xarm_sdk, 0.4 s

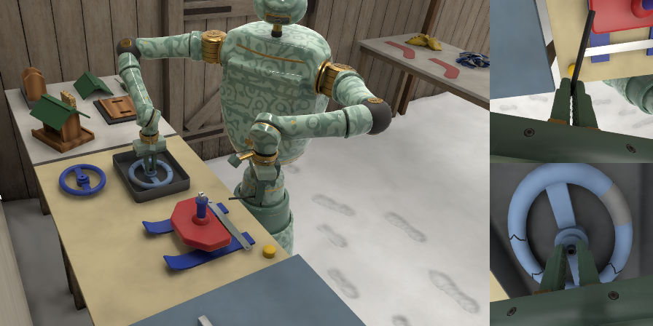R 354 -308 851, 0 0 -100, 87 -49 0, 15. L 509 212 1053, 0 0 -100, -76 -65 0, 5. Base. Camera 1384 599 1788, -75 -38 -55, -50 86 8
right.set_servo_cartesian([353.6, -308.0, 850.8, -180.0, 0.0, 60.6])
right.set_gripper_position(117)
left.set_servo_cartesian([509.3, 211.8, 1053.1, -179.9, -0.3, -49.2])
left.set_gripper_position(40)
base.move(0.0, 0.0, 0.0)

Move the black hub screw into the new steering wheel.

right.set_servo_cartesian([353.3, -307.9, 858.3, -180.0, 0.0, 60.6])
right.set_gripper_position(0)
left.set_servo_cartesian([509.1, 212.0, 1053.3, -179.9, -0.3, -49.2])
left.set_gripper_position(0)
base.move(0.1, 0.0, 0.0)
